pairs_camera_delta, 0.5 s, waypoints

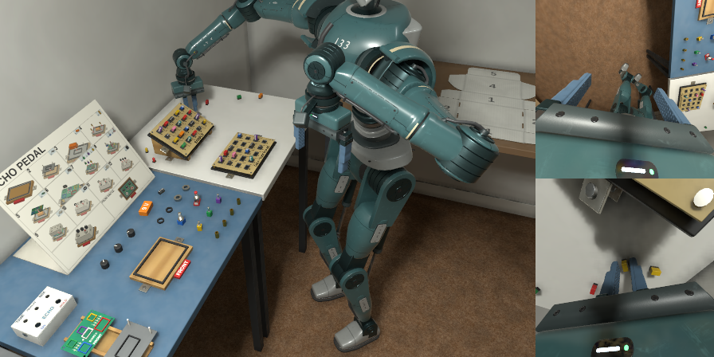R -291 -264 1798, 5 76 65, -92 29 -27, 19. L 112 -51 994, 4 77 64, -69 -44 57, 110. Base. Camera 1817, -4 -76 -65

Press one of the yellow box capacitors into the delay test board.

R: position x=-1 y=+0 z=-1 grip=-19 | L: position x=-1 y=+0 z=+0 rotation rx=+0.0 ry=+0.3 rz=-0.2 | base forward=+0 left=+0 turn_left=+0.0
